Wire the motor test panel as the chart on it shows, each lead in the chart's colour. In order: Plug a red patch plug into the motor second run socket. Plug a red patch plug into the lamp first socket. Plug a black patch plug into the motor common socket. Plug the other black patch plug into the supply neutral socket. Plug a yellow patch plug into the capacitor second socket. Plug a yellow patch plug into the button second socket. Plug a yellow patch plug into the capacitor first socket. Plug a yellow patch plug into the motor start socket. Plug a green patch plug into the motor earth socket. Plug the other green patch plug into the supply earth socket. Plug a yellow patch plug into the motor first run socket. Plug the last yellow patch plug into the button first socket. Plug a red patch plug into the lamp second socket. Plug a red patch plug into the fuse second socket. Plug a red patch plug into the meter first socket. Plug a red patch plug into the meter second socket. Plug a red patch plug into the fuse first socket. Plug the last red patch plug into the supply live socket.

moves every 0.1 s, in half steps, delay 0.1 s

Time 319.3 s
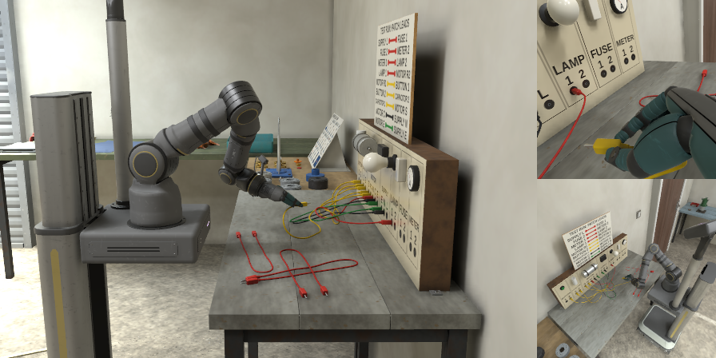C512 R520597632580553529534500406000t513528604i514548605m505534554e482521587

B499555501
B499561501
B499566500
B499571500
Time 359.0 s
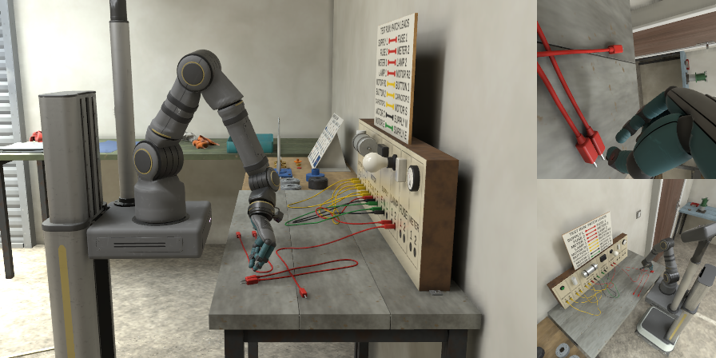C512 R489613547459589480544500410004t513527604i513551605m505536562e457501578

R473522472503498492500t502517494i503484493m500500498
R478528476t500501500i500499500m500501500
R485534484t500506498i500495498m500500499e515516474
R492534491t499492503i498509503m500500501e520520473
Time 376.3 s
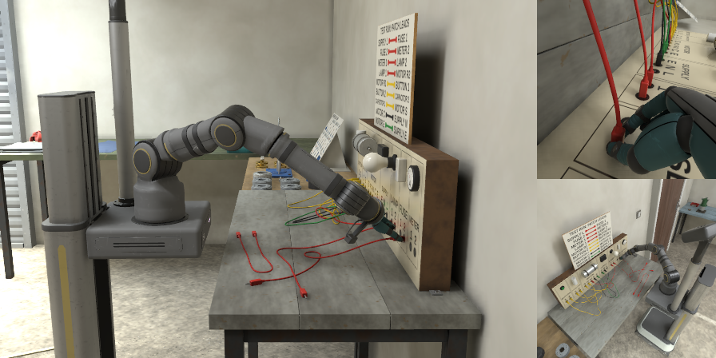C512 R579603571578563501499500600000t515534603i515552605m505534553e479534562

R496500502
hold
hold
hold
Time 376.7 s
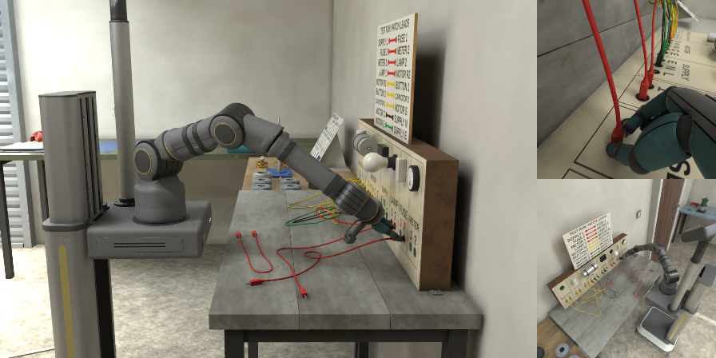C512 R579603571578562500500500600000t514533603i514552605m505534553e479533561

hold
Rt501514494i502483493
Rt500505498i500494498
Rt500499500i500501500
Rt500499500
Rt500499500i500502500
Rt500498500i500502500
Rt500492500i500505500m500500502
Rt499485501i499510500m500501504
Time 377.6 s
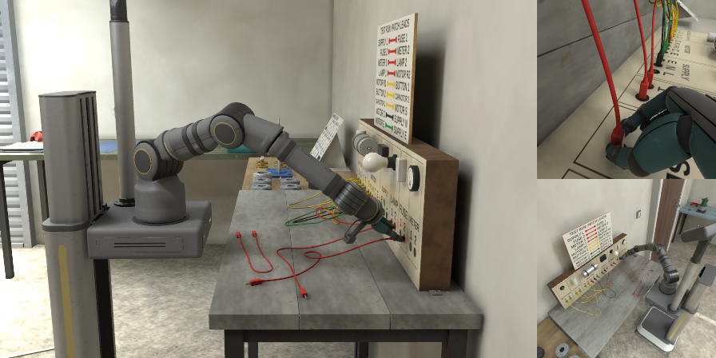C512 R579603571578562500500500600004t514529604i514556606m505534554e479533561

Rt499483501i499513500m501500505
Ri499508500m501501505
Rt500493500m500501504
Rm500502504
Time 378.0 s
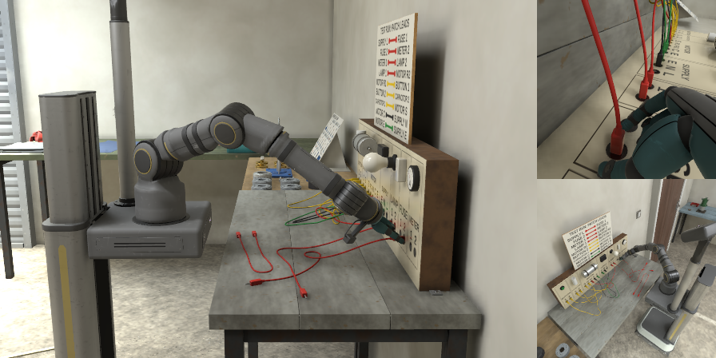C512 R579603571578562500500500600026t513513605i513567606m505535560e479533561

hold
hold
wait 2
R496498499
R477486498
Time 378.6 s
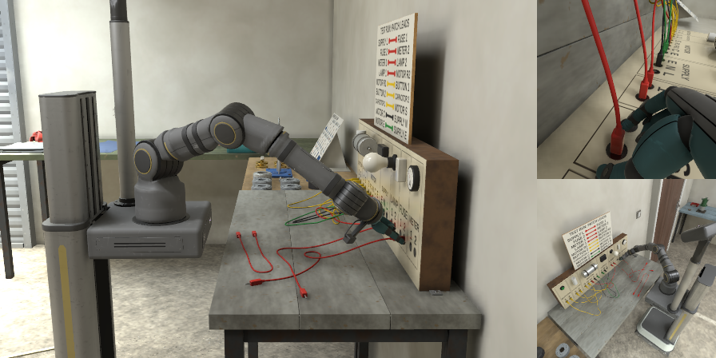C512 R579603571578562500500500600027t513512604i513567606m505536562e479533561

R452474497e462452484
R417462488e437428478
R386458479e416414475
R365466464
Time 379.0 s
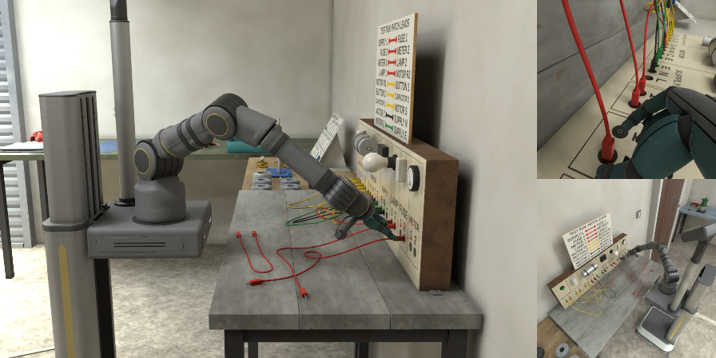C512 R570599570578562500500500600027t513512604i513567606m505536562e471524559

R356478455500504503500
R377490458500522510500
R406498465503542520500
R436500475505562526500
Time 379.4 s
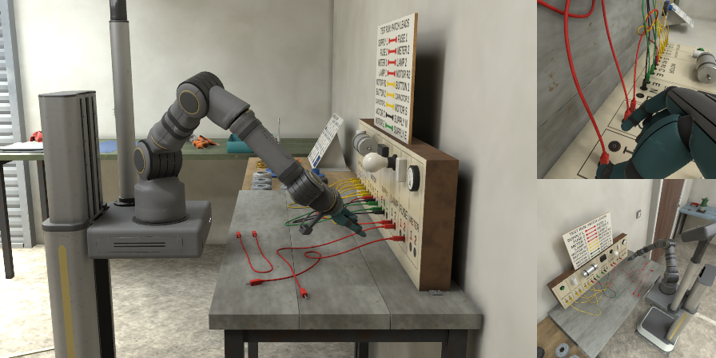C512 R551596563576564494508500600028t513512604i513567606m505536562e459512558

R456502482509574532500
R468502486510580533500
R474502488515582534500
R477502490519582532500
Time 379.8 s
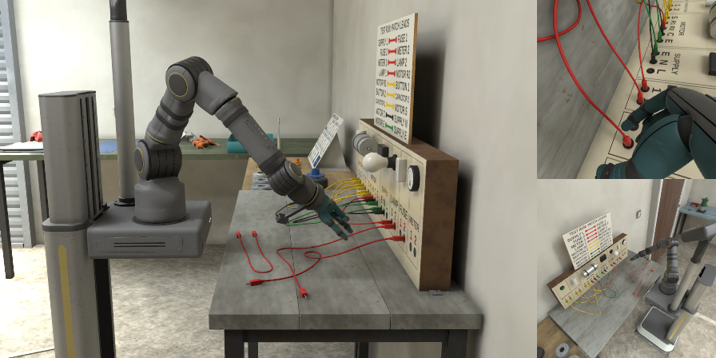C512 R544597560558576471545499589028t513512604i513567606m505536562e454505565

R480502490521584528500e485476534
R481502488524584525500e488482529
R481502488526584525500e492486524
R482502487529582522500e500488527
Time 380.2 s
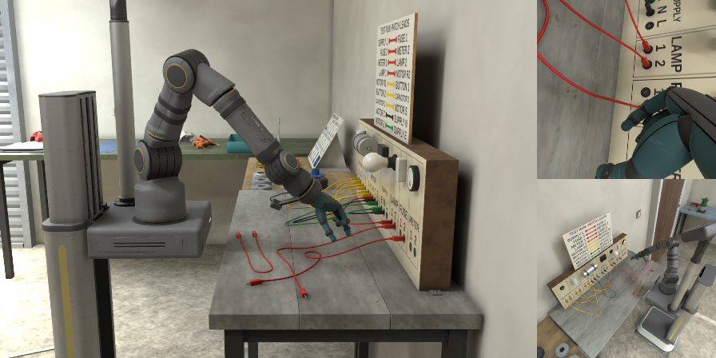C512 R540598558531587461579499562028t513512604i513567606m505536562e452501570

R484502488531582518500e505488534
R485502486532582514500
R484502485533584510500
R485500484534584505500
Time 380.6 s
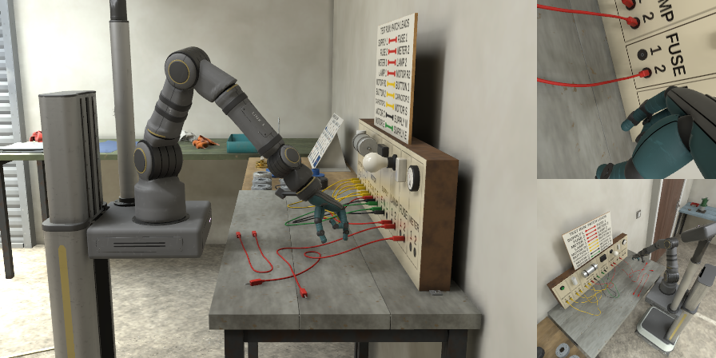C512 R537599556508594468597500524028t513512604i513567606m505536562e453500574

R483502482534584501500e514492548
R483500482534582498500e512494547
R482502484534582495500
R482502484534582491500
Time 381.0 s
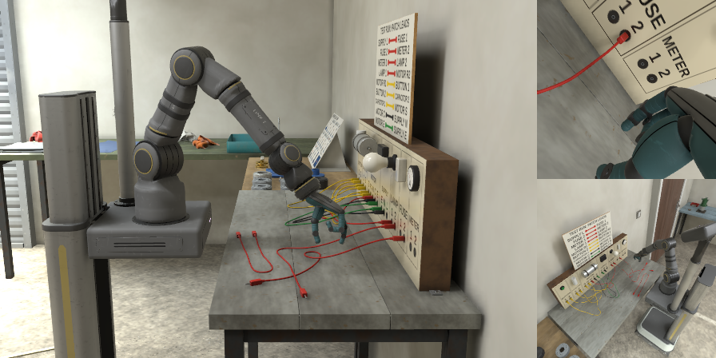C512 R534599555497599485598500481028t513512604i513567606m505536562e455499581

R482502484534584488500
R480502483532584484500
R479502484529584482500
R478504486527582478500
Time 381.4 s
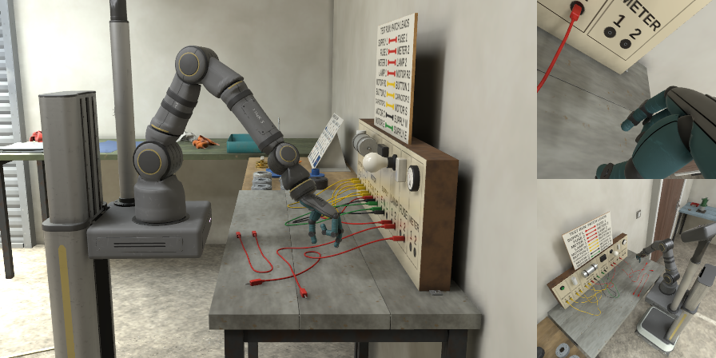C512 R531600553500600501584500446028t513512604i513567606m505536562e456499587

R478504486524584475500
R478504486520584473500
R478504486517584470500
R478502486514584468500
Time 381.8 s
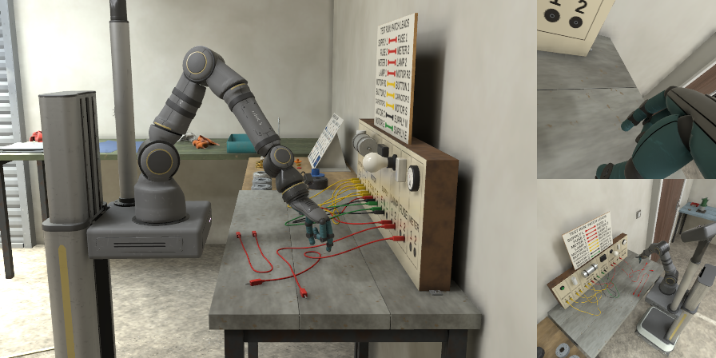C512 R528601552515598511554501416028t513512604i513567606m505536562e459500597

R478502486511584466500
R478502489506582465500
R478504489502582464500
R479506492499582464500
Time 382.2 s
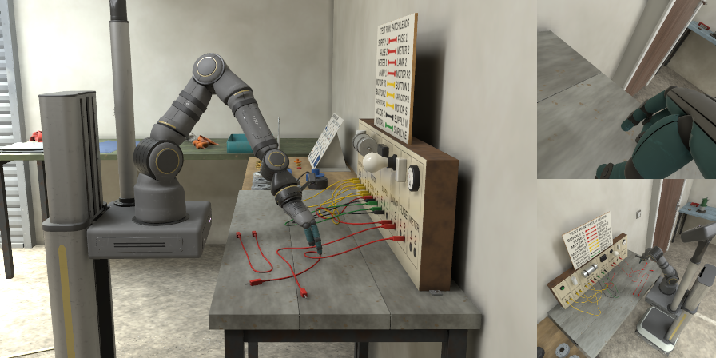C512 R525602550537593504509500400028t513512604i513567606m505536562e463506616

R479508492496584465500
R479510492494584465500e518582593
R480512493488584466500e516588585
R480514493484582468500e519594574
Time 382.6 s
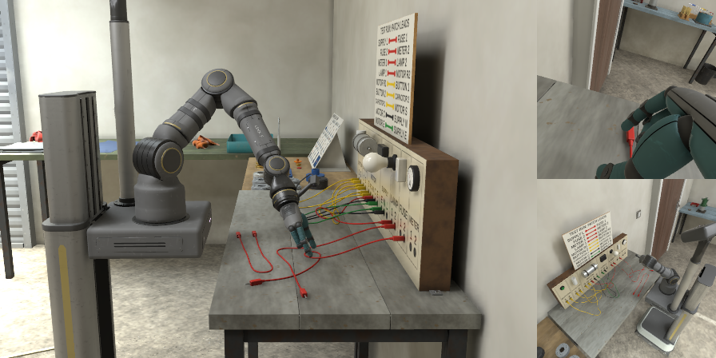C512 R522603548551584482467500406028t513512604i513567606m505536562e466518630

R482514494481582468500e520600563
R483516492479582472500
R484518491478584473500e530618540
R486522489474584478500e532632531
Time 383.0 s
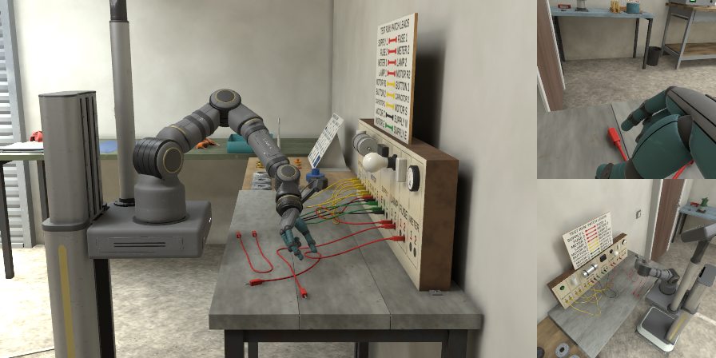C512 R520604546549573453431500428028t513512604i513567606m505536562e469532639

R487526488473584480500e534650518
R488530486470582483500e540664497
R491534486471578486500e540662473
R492544481476562492500e534642461
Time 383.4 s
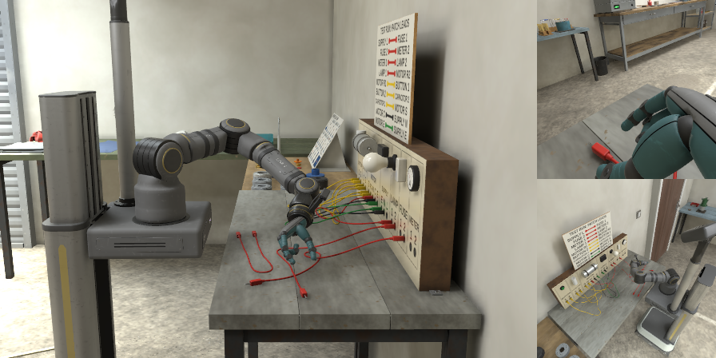C512 R517608543530560425407500463028t513512604i513567606m505536562e475555640

R493550480484544495500e527606458
R494542481
R497526488496512499500
hold
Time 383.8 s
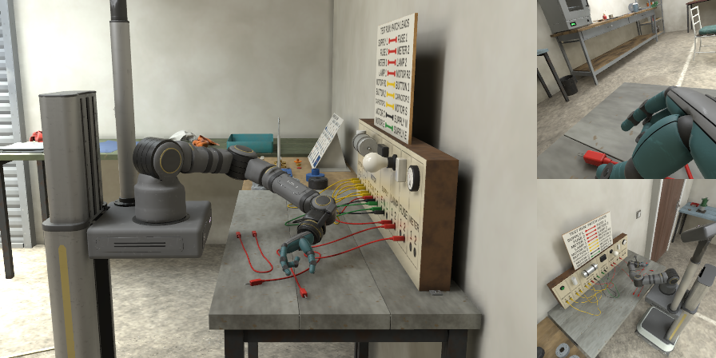C512 R516614540516553417402500482028t513512604i513567606m505536562e478569635

hold
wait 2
R502502487t500503500i499497500
R505506474t500506500i499495500
R506518459500502500500i500495500
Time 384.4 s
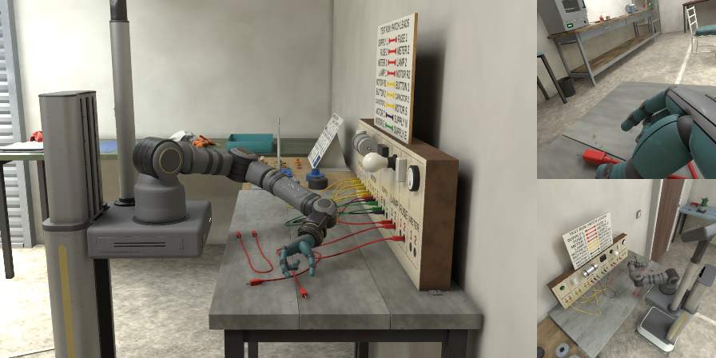C512 R516614539515553417402500482026t513513604i513566606m505536562e479569634

R508528453t500505500i500493500
R507536460t500504500
R506538469t500504500
R503530482t500504500i501494499
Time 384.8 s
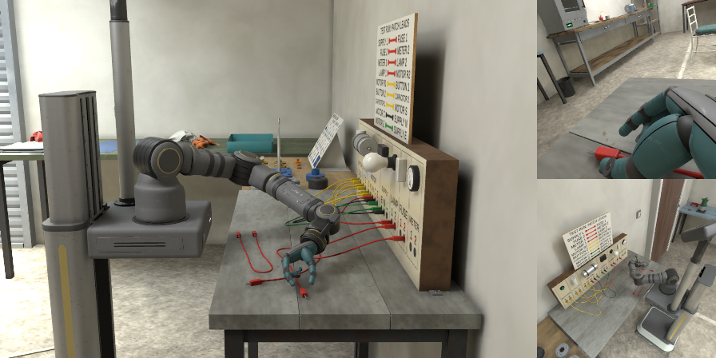C512 R517618533514553416401500483016t513519605i513559606m505536562e482572628

Rt501511498i502488497m500500498
Rt500501500i500501500m499500500
hold
Rt499495501m500500501
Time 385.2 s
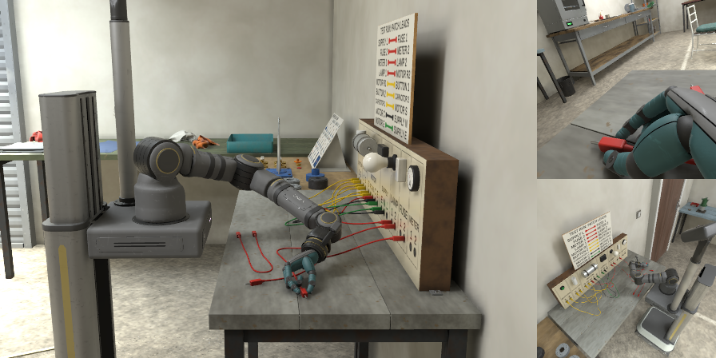C512 R517621532514553416401500483007t514525604i514553605m505536562e483573627

Rt498495501
Rt498500500i499499500
Rt499505500i500496500
hold
Rt499505500i500495500
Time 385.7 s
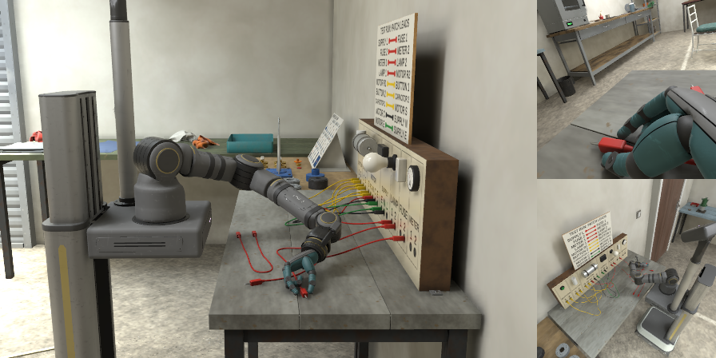C512 R517621532514553416401500483007t514525605i513554605m505536562e483573627

Rt499505500i500495500
Rt499505500i500495500
Rt499505500i500494500
Rt499506498i500493498
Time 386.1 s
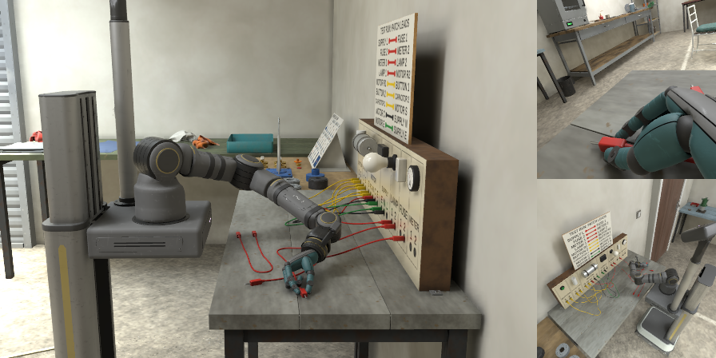C512 R517621532514553416401500483002t514528605i513550606m505536562e483573627

Rt501518493i503482492m500500498
Rt503528486i506472484m500500497
Rt503531483i506470482
Rt503531483i506470482m500500497
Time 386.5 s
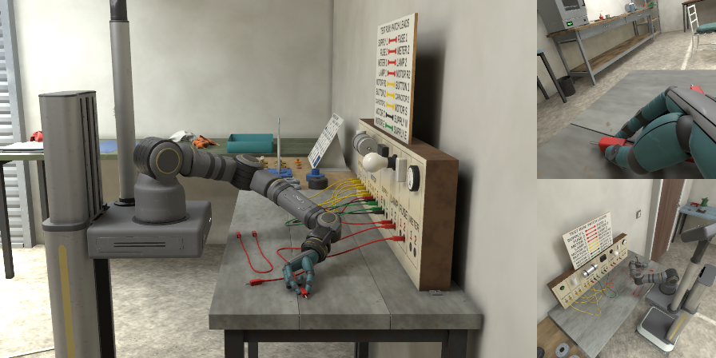C512 R517621532514553416401500483000t514530604i514548605m505537560e483573627

hold
Rm500500497
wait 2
Rm499497497
hold
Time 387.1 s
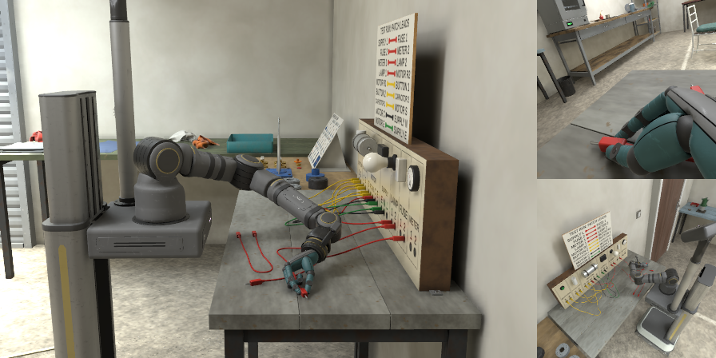C512 R517621532514553416401500483000t514530604i514548605m505537556e483573627

hold
hold
hold
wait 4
R501476498502498501500
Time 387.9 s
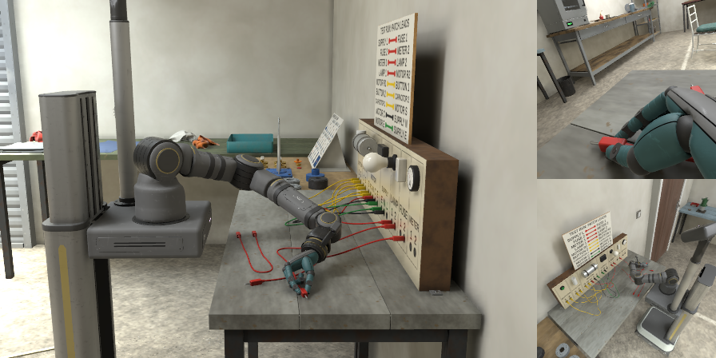C512 R517621532514553416401500483000t514530604i514548605m504534554e483573627

R506448502502492501500
R517412510500474500500
R529388522500454500500
R546386535500436500500
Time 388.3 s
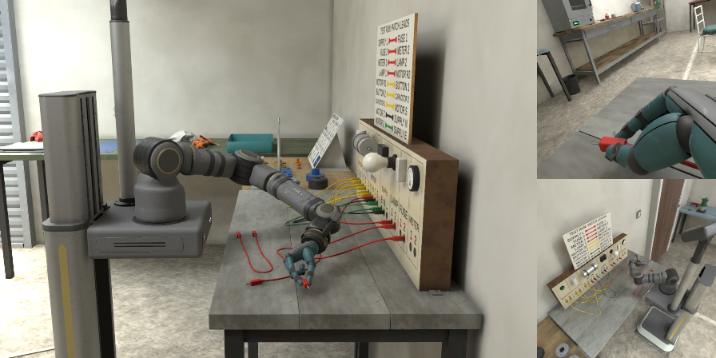C512 R519614532519553418403500477000t514531604i513548605m504534554e482570629

R561400546500422500500
R574424555500416500500
R581446558500412500500
R587468560500412500500
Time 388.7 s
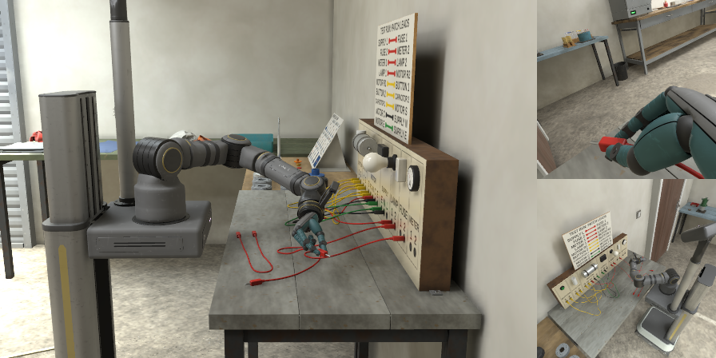C512 R530598540553554434422500438000t514531604i513548605m504534554e472558643

R593484560500410500500
R601500556500410500500
R610512553500410500500
R622526544500414500500
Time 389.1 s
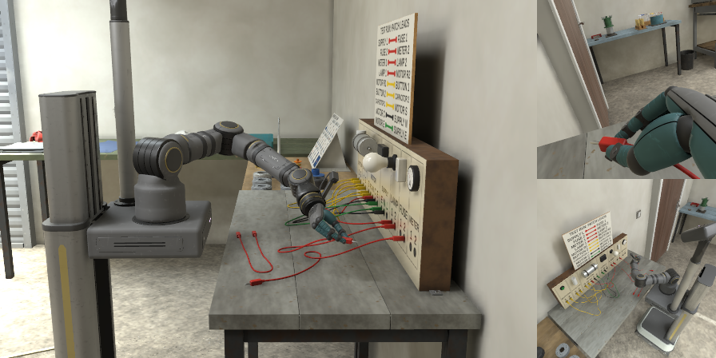C512 R543597549574554460452500412000t514531604i513548605m504534554e469551646

R631532536500422500500
R626532525500442500500
R609528514501462498500
R584522508
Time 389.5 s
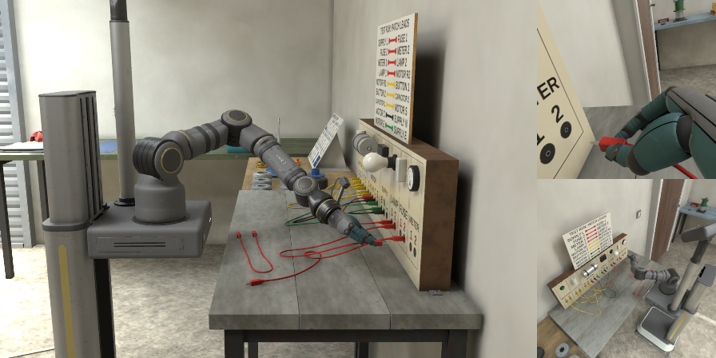C512 R564602556583555491490500401000t514531604i513548605m504534554e477543636

R559518502
hold
R517506498
hold
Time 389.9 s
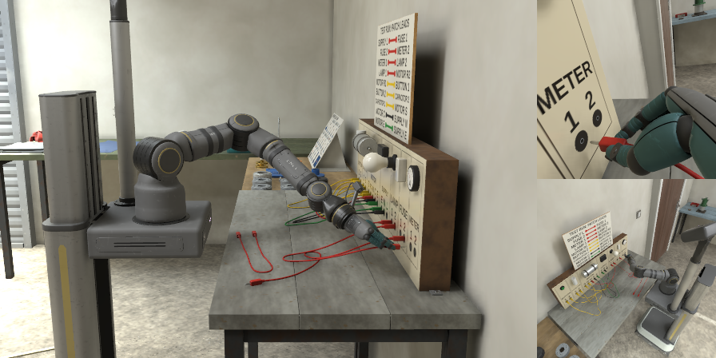C512 R571604556584554495494500400000t514531604i513548605m504534554e481546632

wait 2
R500500500
hold
R503498500
R507498498499498502500
R511498498
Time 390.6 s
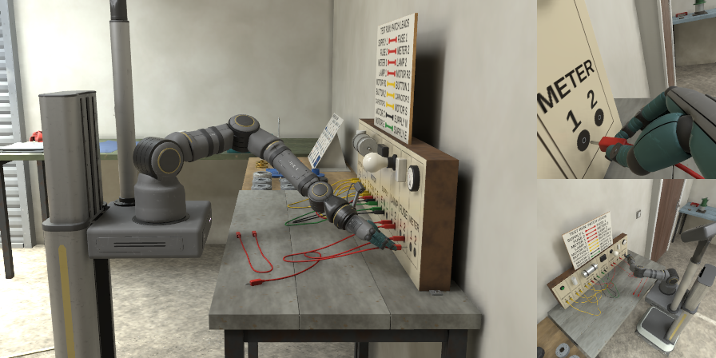C512 R572604556584554495494500400000t514531604i513548605m504534554e481546632

R514498498
R516498499500498500500
R514498498
R517500498
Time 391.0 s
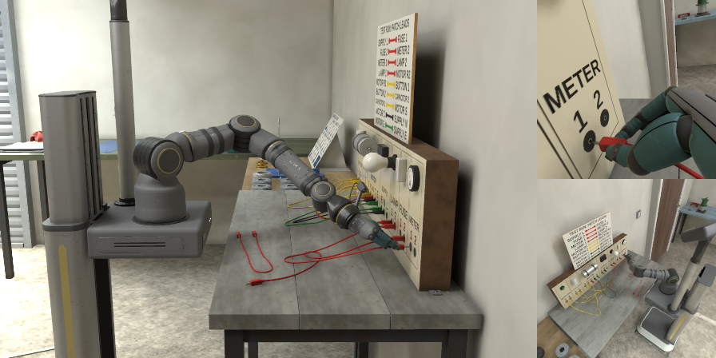C512 R574604556584555496495500400000t514531604i513548605m504534554e482546631

R520500500
R522500501
R525500504
R524500505
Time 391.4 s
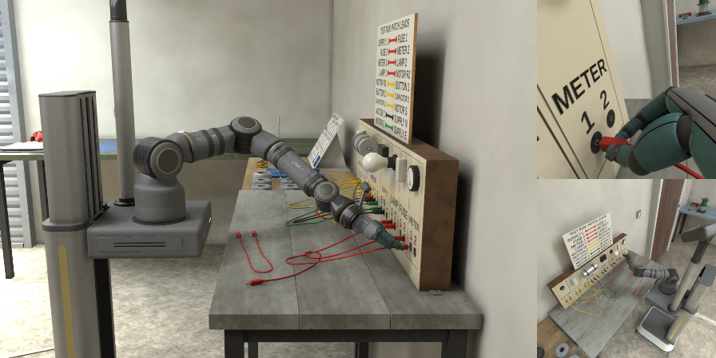C512 R576604556584555496495500400000t513531604i513548605m504534554e483547630

R524500505
R524500505
hold
hold
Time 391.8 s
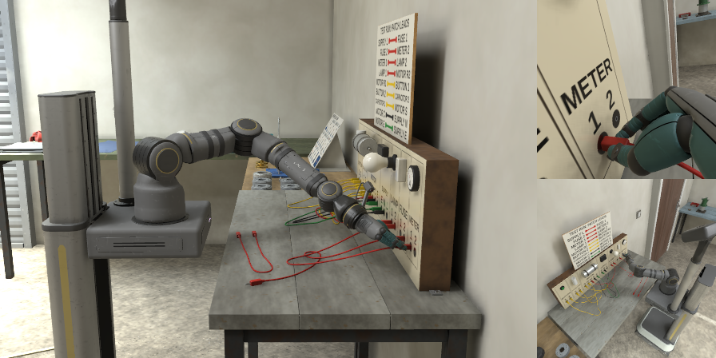C512 R578604556583555495494500400000t513532604i513549605m504534554e483548629

hold
hold
R506500502
R498500499
R497500498
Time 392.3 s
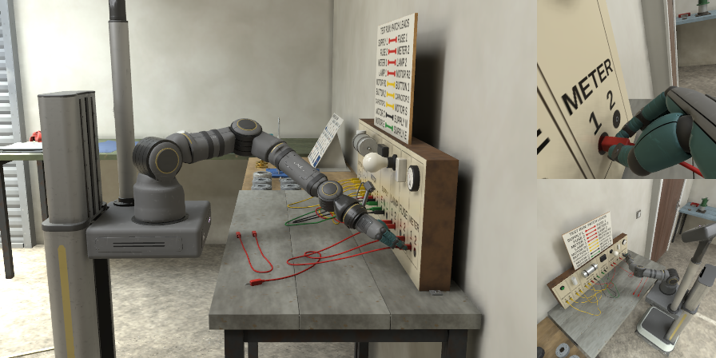C512 R578604556583555495494500400000t512532604i513550606m504534554e483548629

hold
R498500499
hold
hold
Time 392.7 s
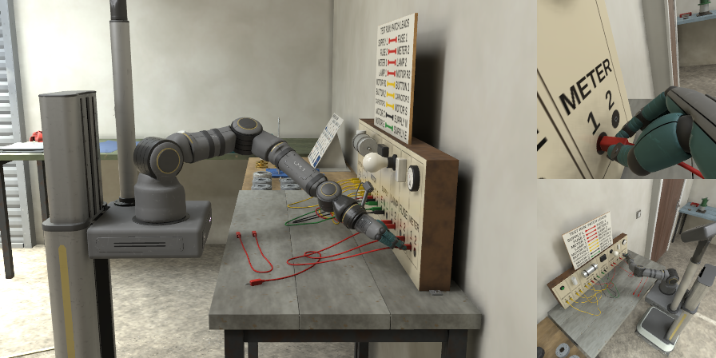C512 R577604556584555496495500400000t513531604i513549606m504534554e483548629

hold
Rt502516494i503483493
Rt499500500i500499500
Rt500499500i500501500
Rt500499500i500501500
Rt500499499i500501499
Rt500498499i500502499
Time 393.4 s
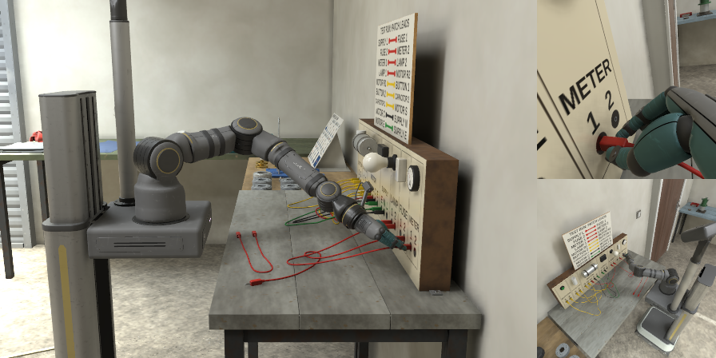C512 R577604556584555496495500400001t513529604i513552606m504534554e483547629

Rt500491500i500508500m500500502
Rt500486501i500513500m501501504
Rt500485501i500513500m501501505
Rm501501504
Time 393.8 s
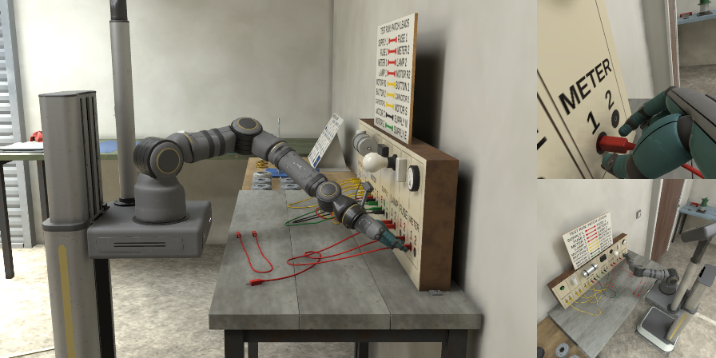C512 R577604556584555496495500400020t513517605i513564605m505534557e483547629

Rm500502504
Rm500502503
hold
hold
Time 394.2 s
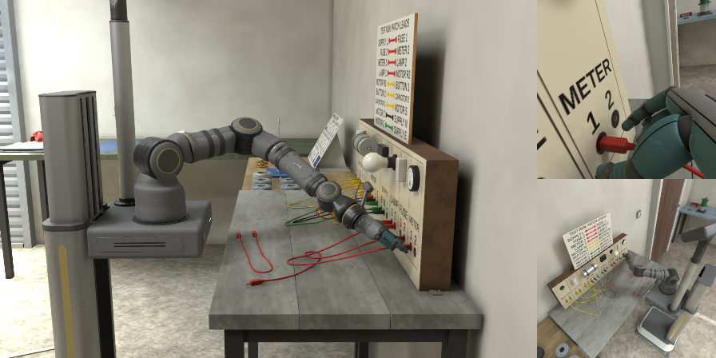C512 R577604556584555496495500400028t513511605i513568605m505536562e483547629

Rm500500501
hold
R487492498
R466480499
R432466497
R398456496500500503500
R373456492500496517500
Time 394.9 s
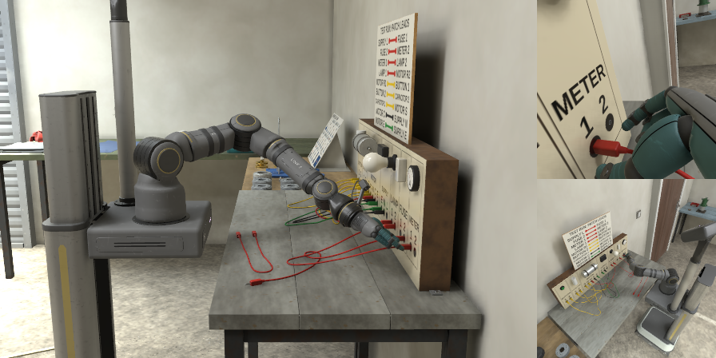C512 R572601556584554496495500400028t513511605i513568605m505536562e480541632

R360466490502488541500
R362478487500482563500
R372488487500476577500
R387496488496474585500
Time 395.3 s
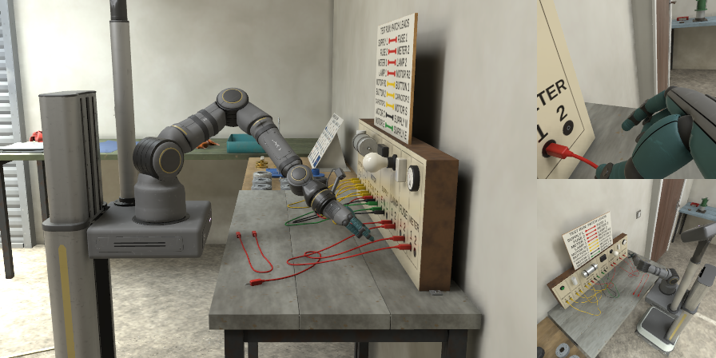C512 R552596555572569500500499400028t513511605i513568605m505536562e471518626

R397500488494472588500e444400411
R407502488491472588500
R410502487488474589500
R412504487485474586500
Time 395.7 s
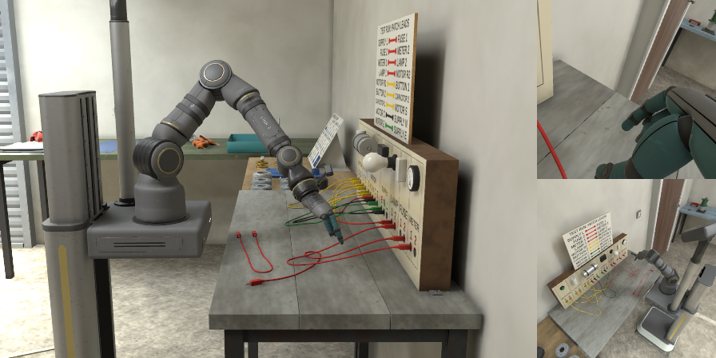C512 R537597554541591505513500401028t513511605i513568605m505536562e465507617

R413508490481474586500
R412512491479474584500
R407520490476474585500
R400532487473474582500
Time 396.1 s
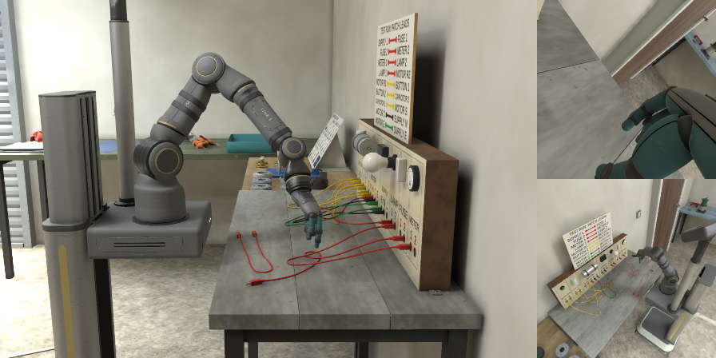C512 R521599552492600497528499404028t513511605i513568605m505536562e463504612

R391548486473476580500
R396560485476480565500
R413568482483488542500
R439560484
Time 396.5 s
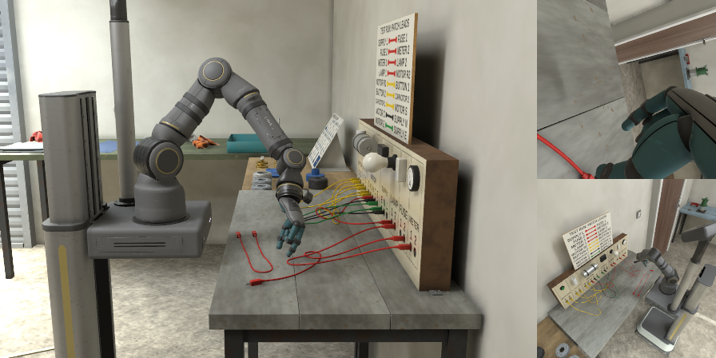C512 R506604550459590483538500408028t513511605i513568605m505536562e466508616

R464540491
R484520495
hold
hold
